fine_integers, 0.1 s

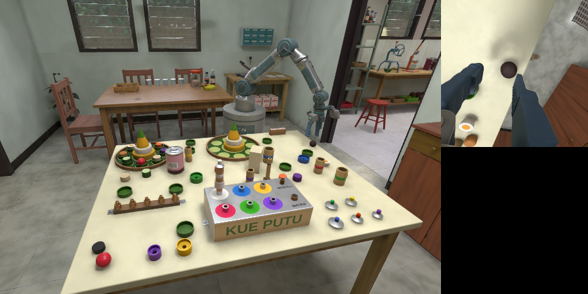R 371 457 87, 1 8 -100, -30 95 7, 57. Base. Camera 1794 -158 694, -89 -1 -45, -2 100 1
37092,45701,8745,-4651,30841,1190,5724,0,0,0

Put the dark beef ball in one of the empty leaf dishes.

36863,47487,7096,-4532,31085,1077,5724,13,-16,-1
